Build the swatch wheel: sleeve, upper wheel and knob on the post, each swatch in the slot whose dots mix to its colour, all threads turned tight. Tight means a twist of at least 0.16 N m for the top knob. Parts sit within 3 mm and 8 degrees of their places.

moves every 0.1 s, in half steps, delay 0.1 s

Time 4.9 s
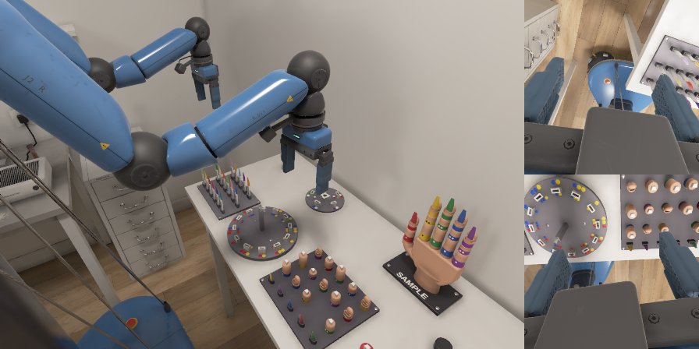C536 R522601389500600500562500421094e452566359 L451601505500600500561500421094e388559459

hold
B502498501
B506493504
B512486508
B519479511
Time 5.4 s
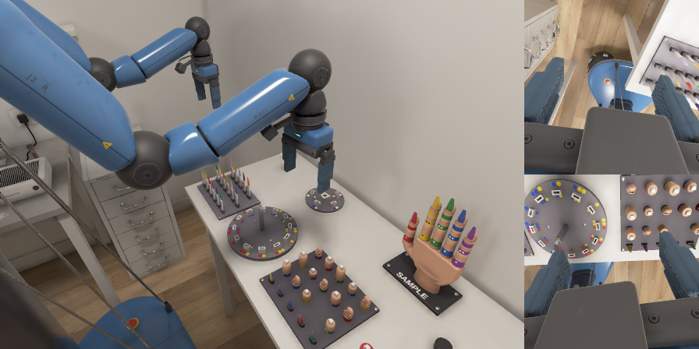C536 R524600390500600500563500422094e456566359 L452601506500600500562500422094e391559458

B524474514
B527470516
B529468518
R500500500 B530468518
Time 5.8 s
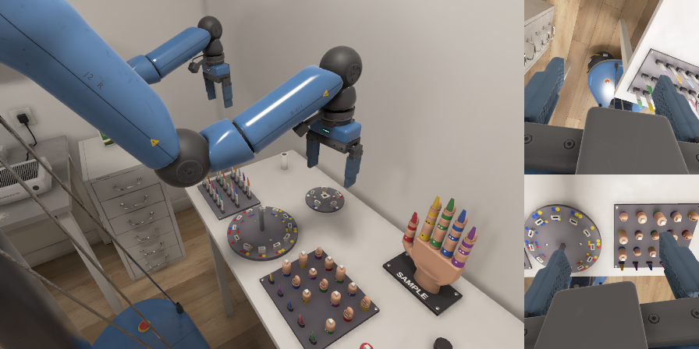C536 R542601395500600500566500425094e473566361 L464601507500600500566500425094e404559457

B529469518
B526472517
B523475515
B518480511
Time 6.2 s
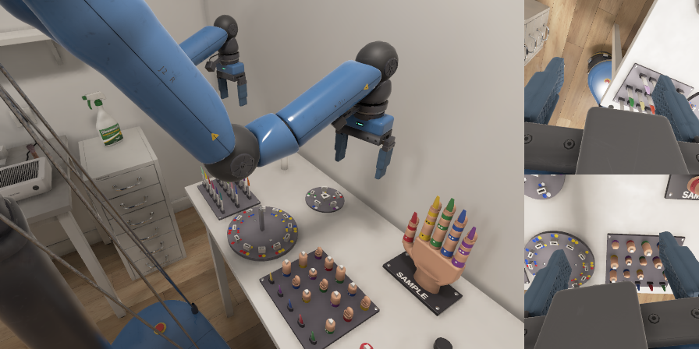C536 R558601402500600500570500429094e491566364 L474601510500600500570500428094e417559456

B513486508
B507493504
hold
hold
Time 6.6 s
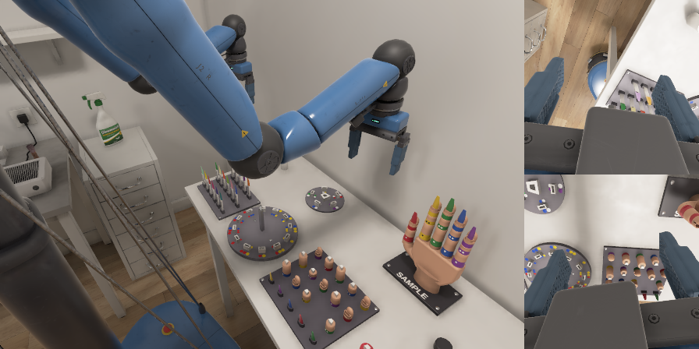C536 R563602404500600500571500430094e497566365 L478601510500600500571500430094e421559456

hold
L497498499
hold
hold
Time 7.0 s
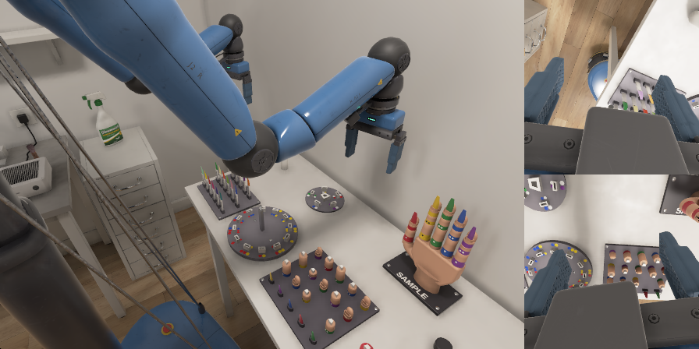C536 R562601404500600500571500430094e496566365 L476601510500600500571500430094e421559456

hold
hold
hold
hold
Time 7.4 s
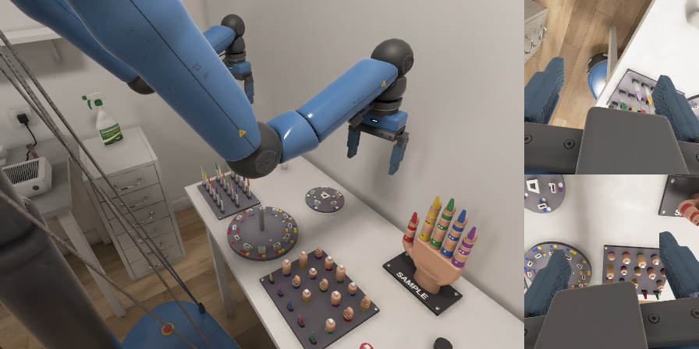C536 R562601404500600500571500430094e496566365 L477601510500600500571500430094e421559456

R504496495500500500460 L508500493500500500476
R517494490500500500460 L523504484500498500500
R541492475500500500460 L544510473
R561490458500500500460 L562516463500496500500
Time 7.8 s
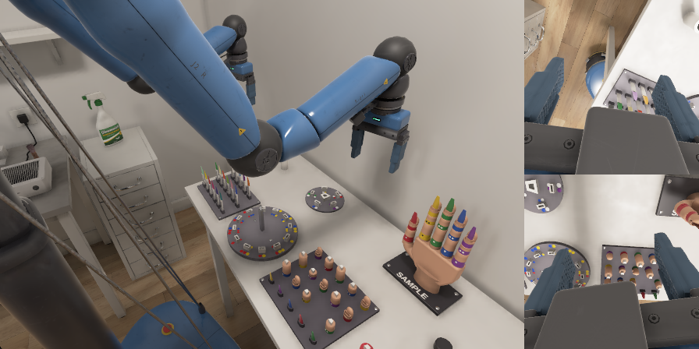C536 R566600401500600500571500430070e499564365 L482602507500600500572500430094e423559455

R577486442500500500470 L576518452500494500500
R584484429 L585520447500494500500
R575486421 L587520446499494498500
R560490420 L583518448501496497500
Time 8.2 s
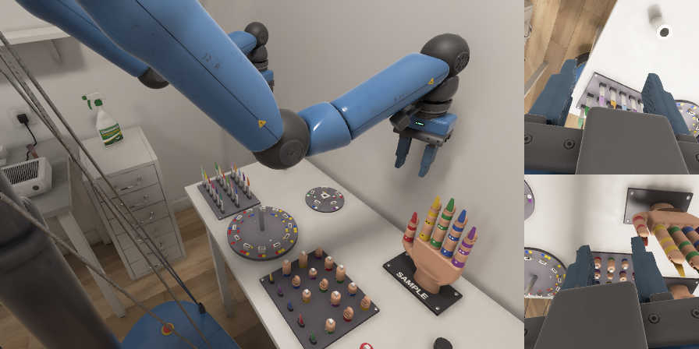C536 R583597387500600500571500430040e511558361 L500607496500600500575500434070e433553452

R542494421 L573516454502496499500
R528496420 L559512462500496500500
R510498416 L540508473499496498500
R495498415 L523504484
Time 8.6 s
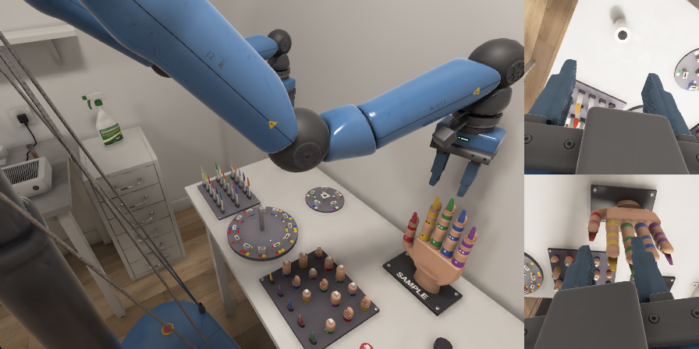C536 R591596369500600500571500430040e514557354 L513610488500600500577500436070e443546451

R478502413 L509502492
R464506412
R448516412
R439522413
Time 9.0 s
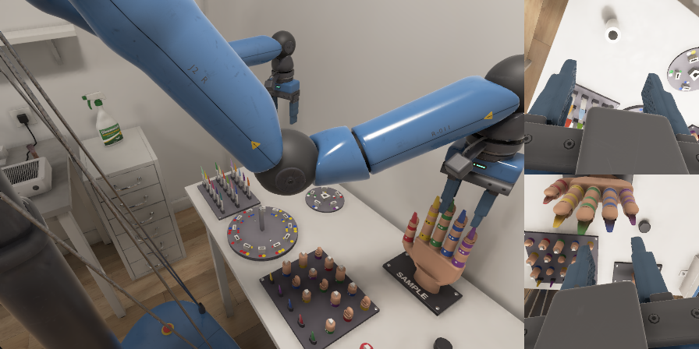C536 R583598349500600500571500430040e507563345 L515610487500600500577500436070e444545450

R435528422
R438530436
R455528457
R473522476
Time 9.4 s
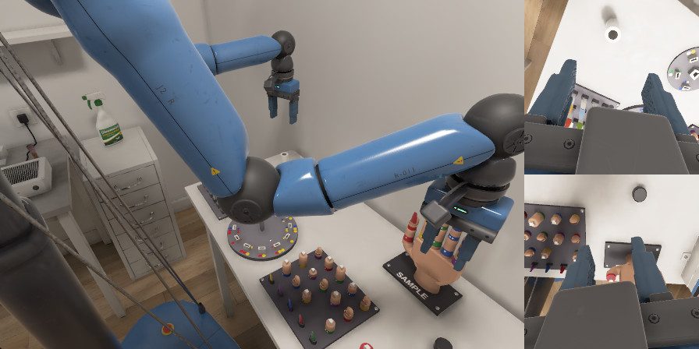C536 R571604335500600500571500430040e494569341 L515610487500600500577500436070e444546450

R488516491
R496510498
R500504500
hold
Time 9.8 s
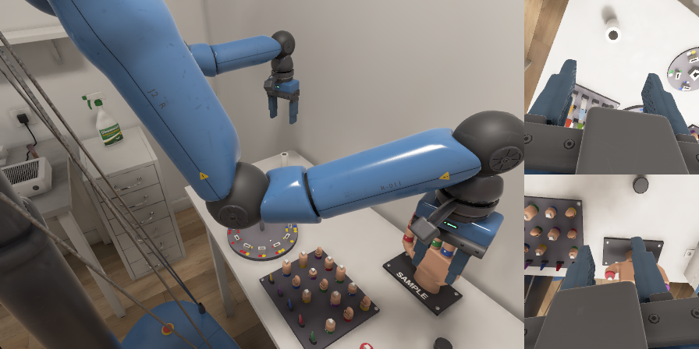C536 R569607334500600500571500430040e492570340 L515610487500600500577500436070e444546450

hold
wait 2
R500500500 L500500500
R500508500e500508500 L500508500e500508500
R500522500e500522500 L500522500e500522500
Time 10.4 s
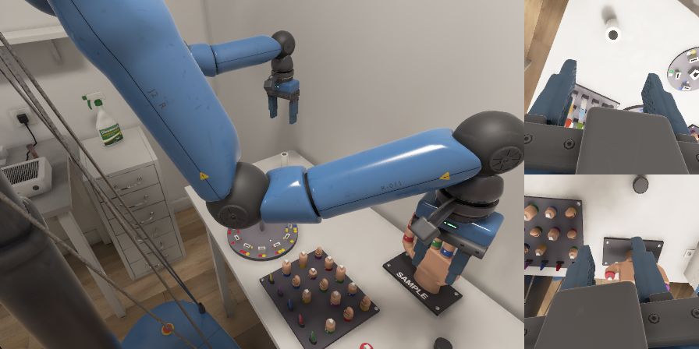C536 R569607334500600500571500430040e492571340 L515610487500600500577500436070e444546450

R500536500e500536500 L500536500e500536500
R500546500e498542501 L500546500e500540500
R500550500e497542499 L501548502e500540500
R500546500e497542499 L500546500e500540500
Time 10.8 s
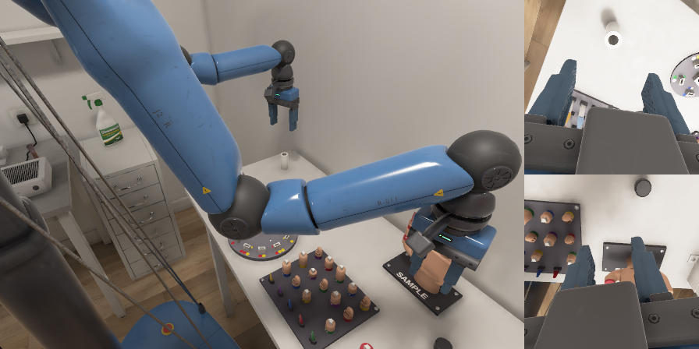C536 R569616334500600500571500430040e492579340 L515619487500600500577500436070e444554450

R499540498e500540500 L500540500e500540500
R499538498e500540500 L499540498e500540500
R500536500e500540500 L500538500e500540500
R500538500e500540500 L500538500e500542500
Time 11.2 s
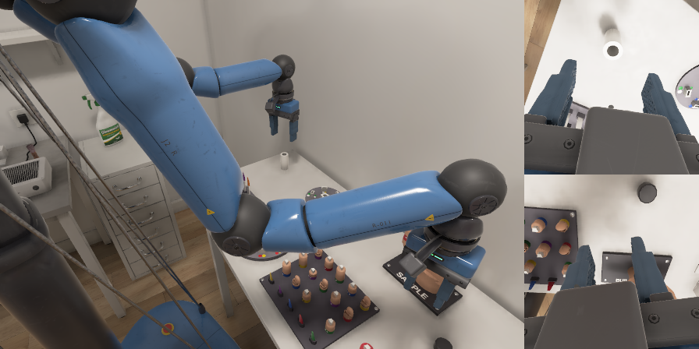C536 R569626334500600500571500430040e492588340 L515629487500600500577500436070e444563451

R500540500e500540500 L500538500e500542500
R500536500e500540500 L498536501e499542498
R500524500e503536501 L498524501e497540499
L500510500e499522498
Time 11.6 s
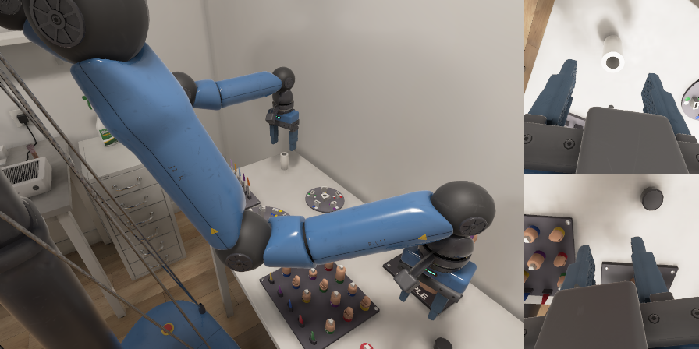C536 R569634334500600500571500430040e492597340 L515637487500600500577500436070e444572450

hold
L499498498
R497502499
hold
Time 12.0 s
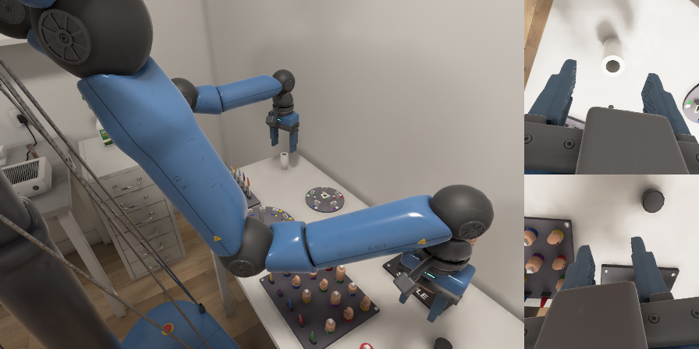C536 R569634334500600500571500430040e493598340 L515638487500600500577500436070e444573450

L500502500500500500486
L502514499
L504528500
L503542501
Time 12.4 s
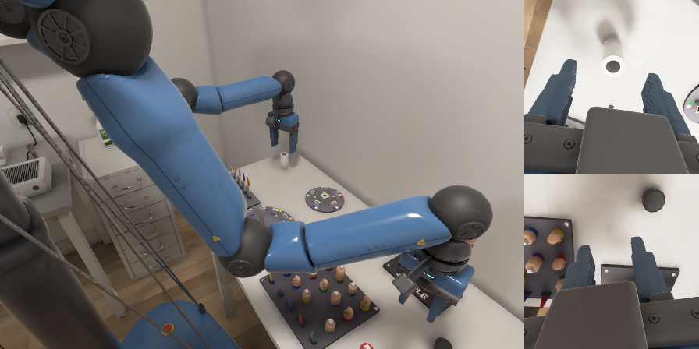C536 R569634334500600500571500430040e492598340 L515640487500600500577500436069e444572451

L500550500
L500540500
L500524500
hold
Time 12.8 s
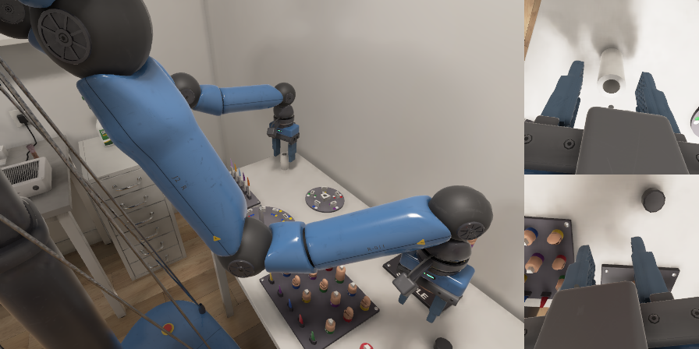C536 R569634334500600500571500430040e492598340 L515649487500600500577500436056e446569452

L500502500
L500500500
hold
L500500500500500500460
L500500500500500500460
L500498500500500500460
hold
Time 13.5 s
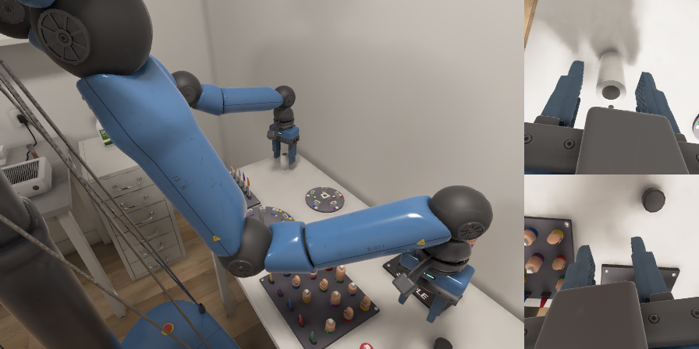C536 R569634334500600500571500430040e492598340 L515650487500600500577500436056e447569452

hold
L499500498500500500460
hold
hold
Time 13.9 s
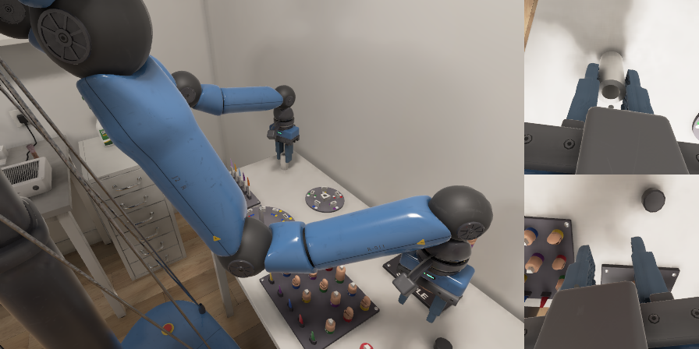C536 R569634334500600500571500430040e492598340 L515650487500600500577500436026e447569452

hold
L498500501
hold
hold
L500500500
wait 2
R500496500 L500496500
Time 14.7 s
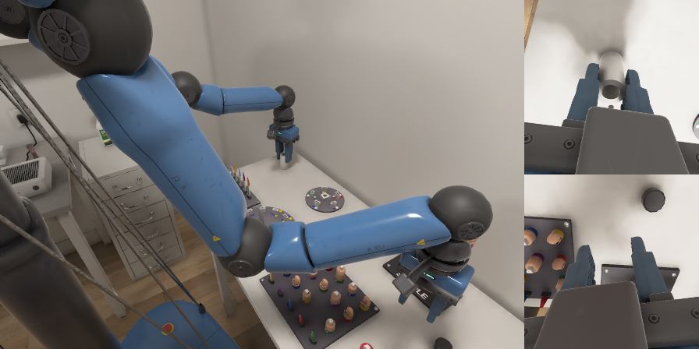C536 R569634334500600500571500430040e492598340 L515650487500600500577500436026e447569452

R500484500e500482500 L500484500e500482500
R500466500e500464500 L500466500e502462499
R500454500e500456500 L500452500e499458498
R497448499e503458501 L497446499e496466498
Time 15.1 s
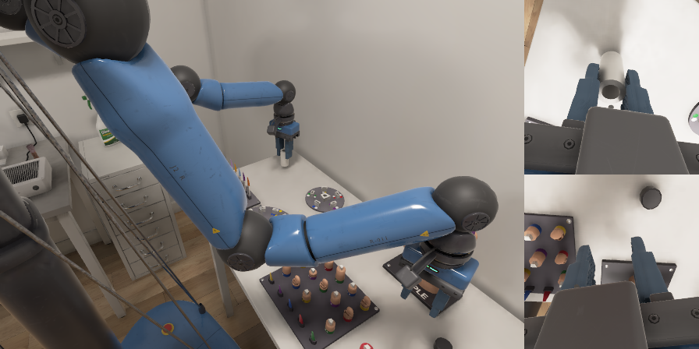C536 R569628334500600500571500430040e493591340 L515643487500600500577500436026e446563452

R498450501e502460499 L497452499e496464498
R500458500e502460499 L500458500e500460500
R500464500e500460500 L500464500e502460499
R500468500e497460499 L500468500e503458501
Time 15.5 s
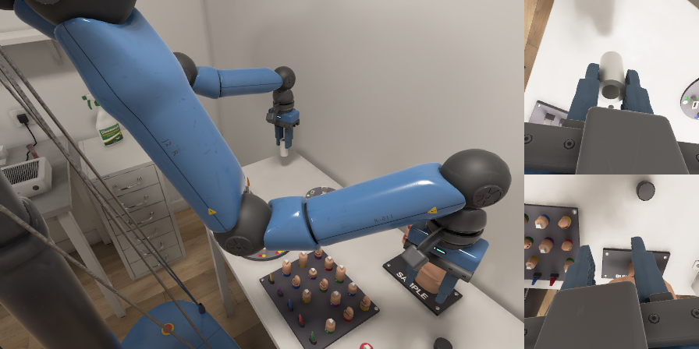C536 R569618334500600500571500430040e493582340 L515633487500600500577500436026e446555451

R500478500e496466500 L499478498e505458501
hold
L500498500
hold
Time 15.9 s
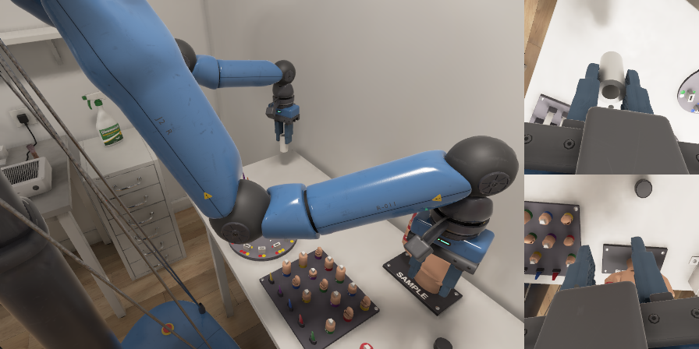C536 R569615334500600500571500430040e492578340 L515631487500600500577500436026e447549452

hold
hold
L496496489
L493492472
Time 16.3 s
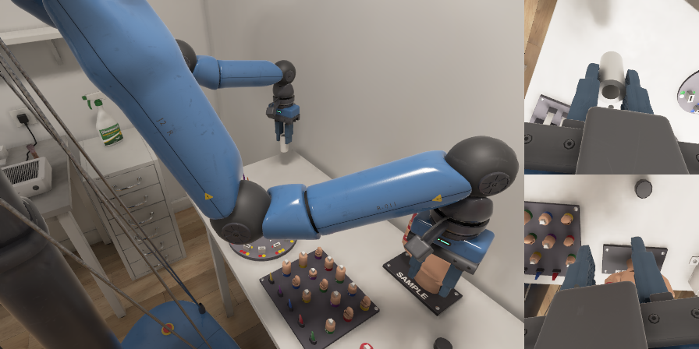C536 R569615334500600500571500430040e492578340 L515630486500600500577500436026e446551451

L485492446
R499498498 L481490423
L477488407
L475486399
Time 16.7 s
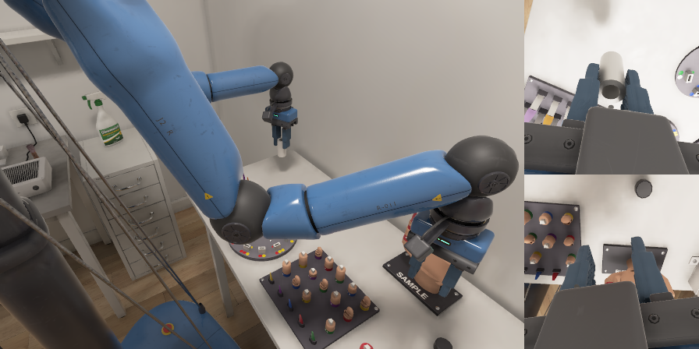C536 R569615334500600500571500430040e493578340 L511628471500600500577500436026e437563441

L475488395
L475490395
L475488395
L475488395
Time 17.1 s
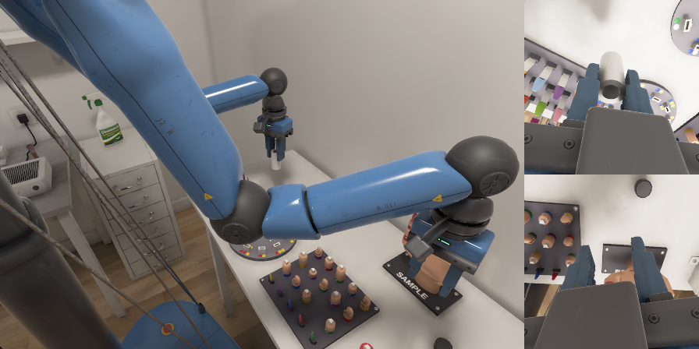C536 R569615334500600500571500430040e493578340 L506625447501600500577500436026e428572429

L476488397
L476488397
L476488397
L475488399
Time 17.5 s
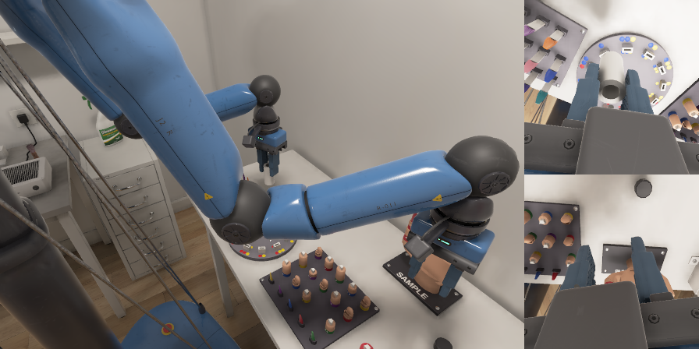C536 R569615334500600500571500430040e493578340 L501623424500600500577500436026e421576421

L477490412
L482492425
L488496447
L491498468
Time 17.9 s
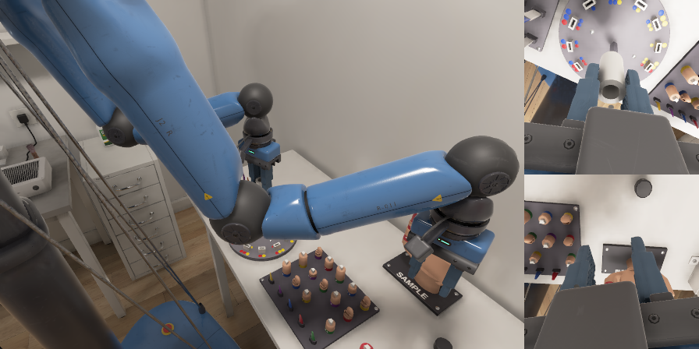C536 R569615334500600500571500430040e493578340 L497621408500600500577500436026e418577416

L497498486
hold
hold
hold
L500502500
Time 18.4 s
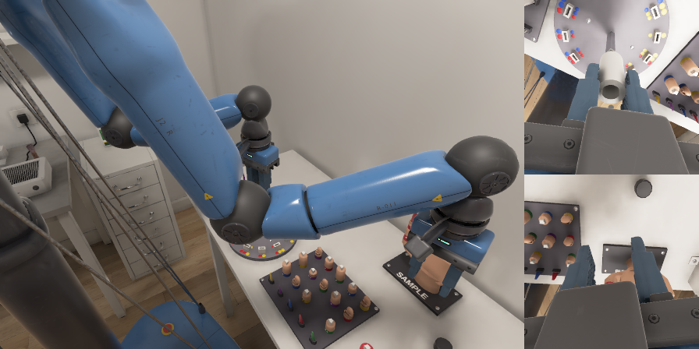C536 R569615334500600500571500430040e493578340 L496621406500600500577500436026e418577415

L498506501
L498518501
L499528503
L500534500
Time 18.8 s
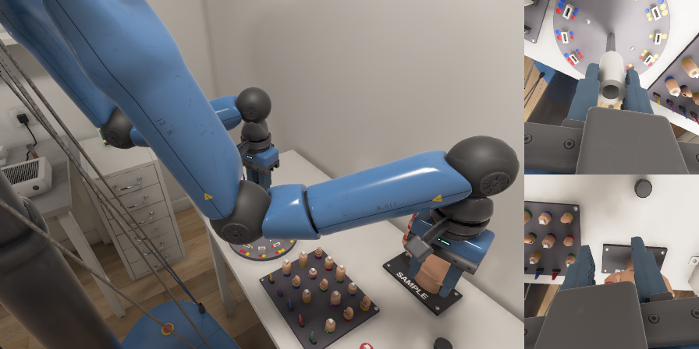C536 R569615334500600500571500430040e493578340 L496624406500600500577500436026e417578415

L500536500
L500548500
L500558500
L498558501
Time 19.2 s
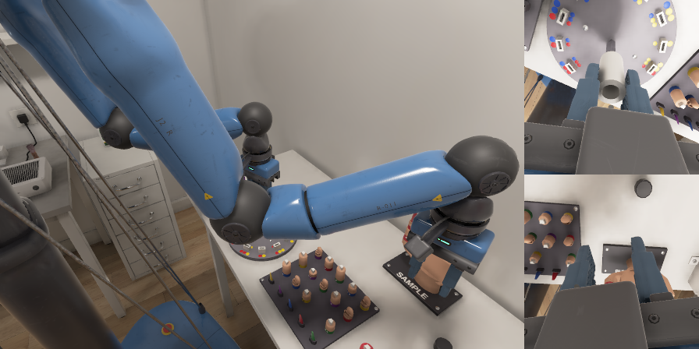C536 R569615334500600500571500430040e493578340 L496634406500600500577500436026e417578415

L498554501
L500544500
L500530500
L500518500
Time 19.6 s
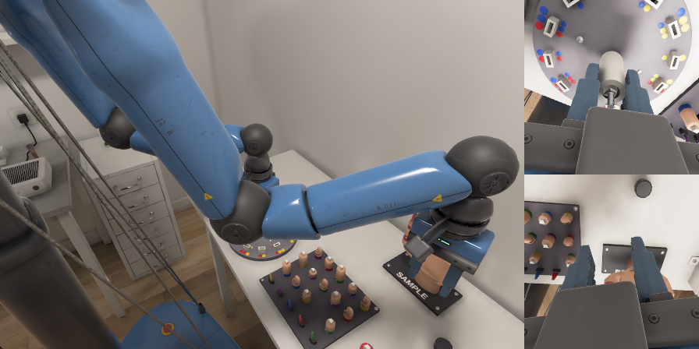C536 R569615334500600500571500430040e493578340 L496645406500600500577500436026e417578415

L500512500
L500506500
hold
hold
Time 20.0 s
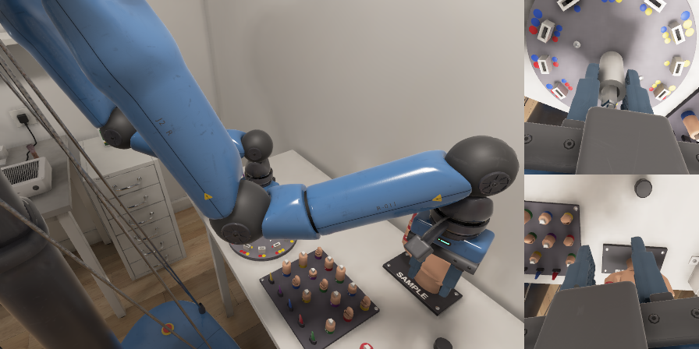C536 R569615334500600500571500430040e493578340 L496647406500600500577500436026e417578415

L500502500500500500517
hold
hold
hold
hold
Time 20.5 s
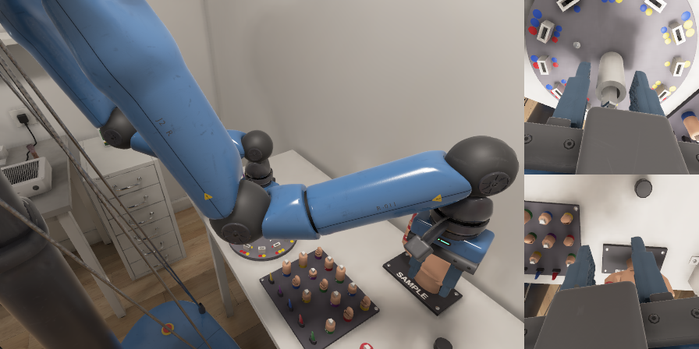C536 R569615334500600500571500430040e493578340 L496647406500600500577500436043e417578415

hold
R497498506 L498490501
R495498519500502500500 L498474501
R492500542500504500500 L500452500
R485500566500504500500 L500428500
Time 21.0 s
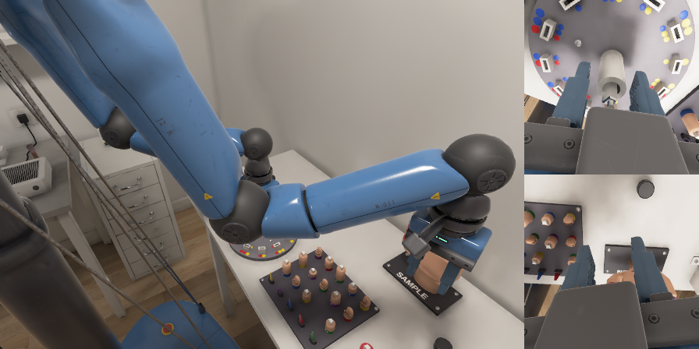C536 R568615337500600500570500429040e491579342 L496643406500600500577500436043e417578415

R481500587500506500500 L498416504
R477500601500508500500 L492418509
R477498605502508499500 L480436525501500502540
R477498605502508499500 L465464548501500502540
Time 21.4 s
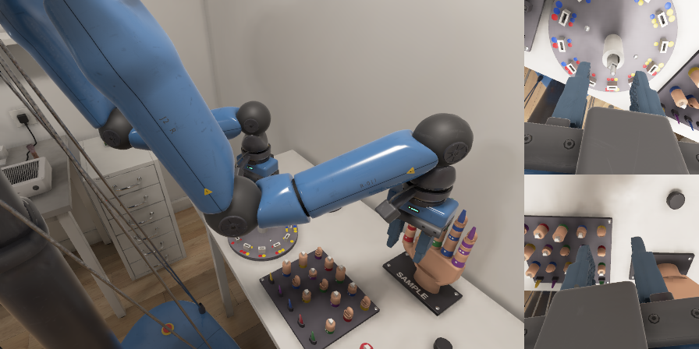C536 R564615356500600499567499426040e488580348 L495626408501600500577500436043e415578416

R475498606501508502500 L451486567500500500540
R475500606501508502500 L440496580500500500540
R475500606502508499500 L434500586500500500540
R475500606502508499500 L432500587501500502540
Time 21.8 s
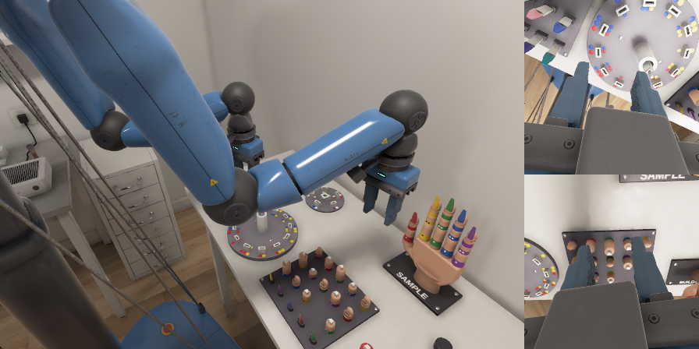C536 R559615380500600500562500421040e487579354 L484623423501600500577499436060e403582420

R477512605501508502500 L434500586501500502526
R477530605501508502500 L437500587
R477550605502506499500 L437500587
R478566607502506499500 L435500588
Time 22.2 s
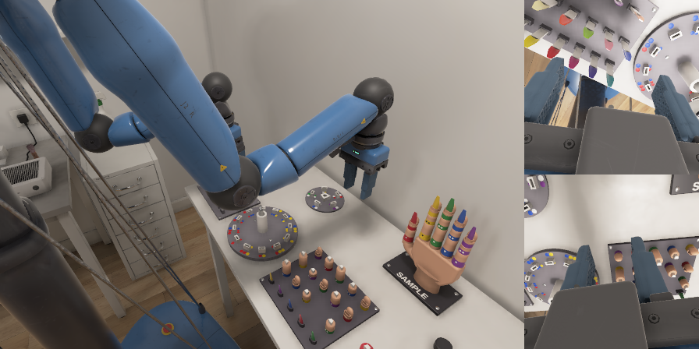C536 R553620403500600499557500418040e488578362 L469622442500600500577499436093e393584422

R478576607502508499500 L433500589
R477576605502508499500 L435502588
R478572598503508501500 L435500588
R482564586503506501500 L435500588
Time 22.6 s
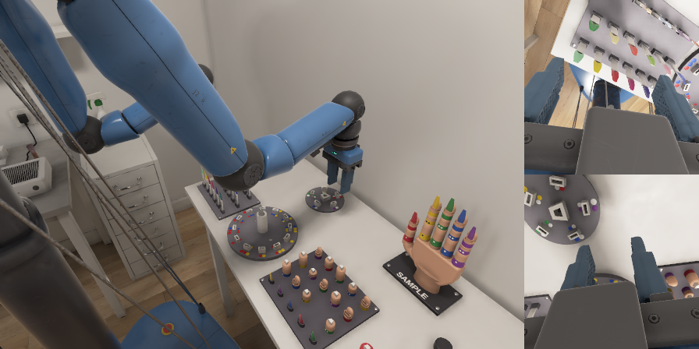C536 R548636427500600499552499415040e491573374 L454623461500600499577499436093e387584422

R488548567502504499500 L436500589
R493530543 L436500589
R497516523502502499500 L435500588
L435500588
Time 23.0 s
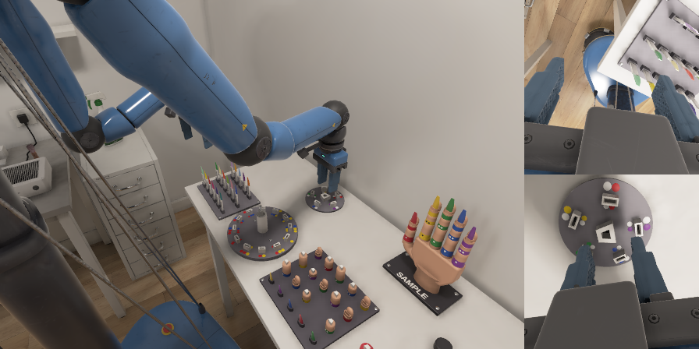C536 R545645440500600500550500413040e493569382 L440623481500600499577499436093e387584424

R500500500 L436500589
L436498589
R500500500 L436500589
L436500589
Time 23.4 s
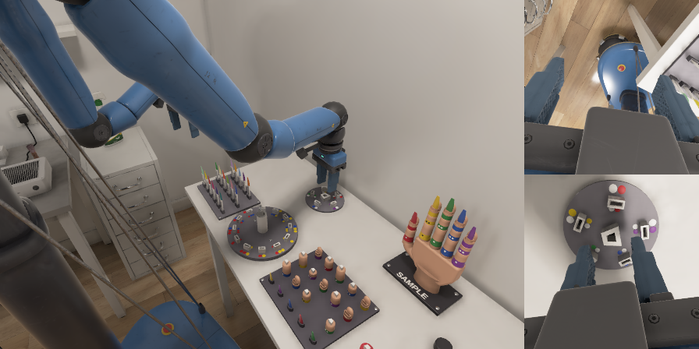C536 R545646440500600500549500413040e493569381 L425622500500600500577499436093e389583433

L438500586
L446500575
L459498558
L473498538
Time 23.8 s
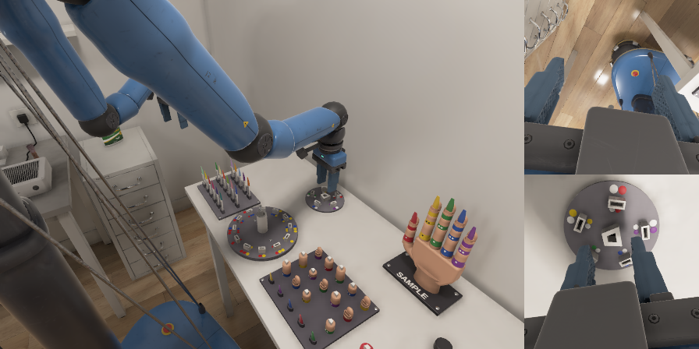C536 R545646440500600500549500413040e493569381 L412623517500600500577500436093e390581443

L486498520
hold
hold
L500500500
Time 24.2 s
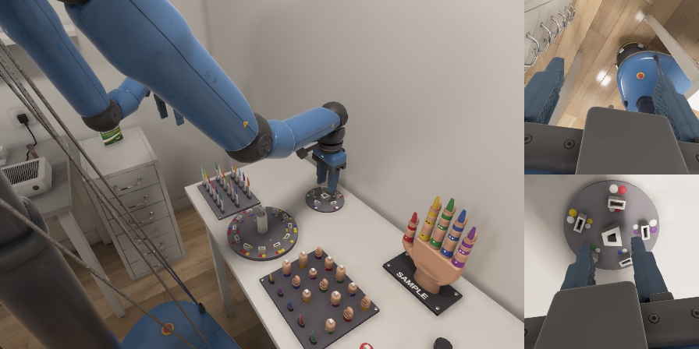C536 R545646440500600500549500413040e493569381 L410623520500600500577500436093e390580445

hold
R498506501
R497518499498500501500
R497532499
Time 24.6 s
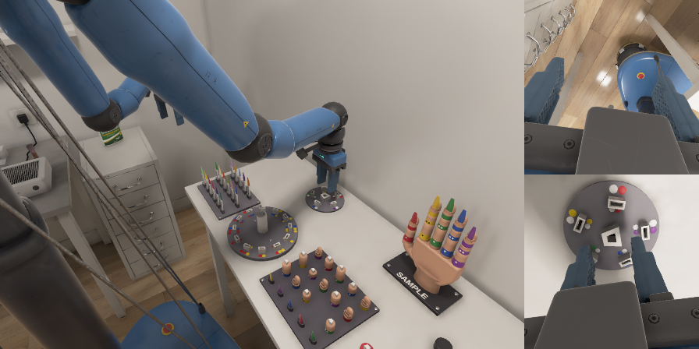C536 R545647440500600500549500413040e494568382 L410623521500600500577500436093e390580445

R500546500
R500544500
R499530498
R500514500
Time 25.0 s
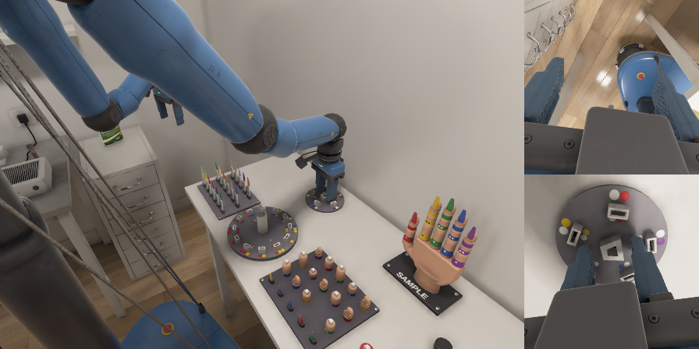C536 R545656440500600499549500413040e497565385 L410623521500600500577500436093e390580445

hold
R500500500
hold
hold
